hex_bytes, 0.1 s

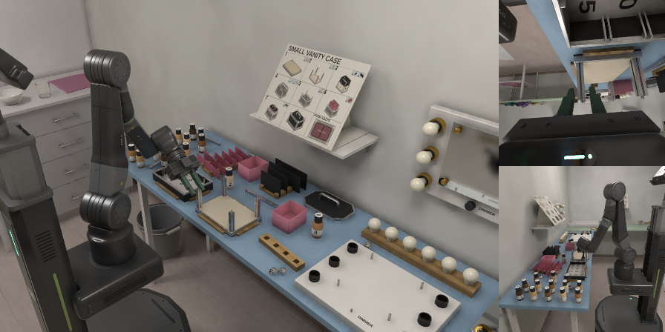R -178 824 1259, 54 59 -60, 74 1 67, 28. Base. Camera 908, 0 50 87, 100 0 0

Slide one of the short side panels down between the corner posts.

76981F7A5800800800D72800800800
